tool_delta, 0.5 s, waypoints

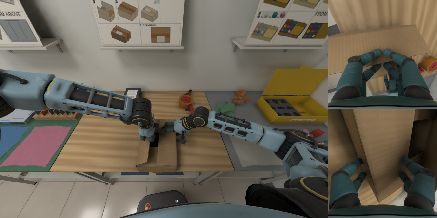R 36 553 298, -53 84 9, -83 -54 13, 81, tips 18 -49 131, 19 49 131, -19 48 131, -19 -47 131. L -65 476 262, 3 98 21, 16 -21 96, 4, tips 19 10 132, 19 -10 131, -19 -10 131, -19 11 131. Base. Head -9 49. Camera 645, 0 75 66, 100 0 0

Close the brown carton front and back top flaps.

R500500502500499502485t500510502i500497500m500497500r500500501 L487499508500501494510t500500500i500490503m500500500r500500500 B500500500
